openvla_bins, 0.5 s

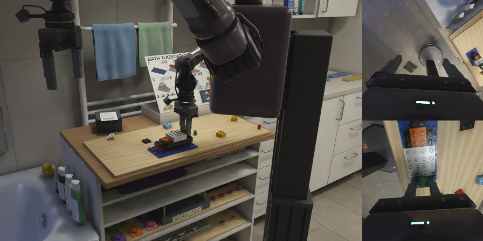R 18 44 1431, -1 94 35, -56 -30 77, 30. L -280 -102 821, -1 94 35, 21 -34 92, 110. Base. Camera 618, 1 -94 -35

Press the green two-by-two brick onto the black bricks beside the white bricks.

130 133 130 128 128 128 1 128 128 127 128 128 128 255 128 128 128
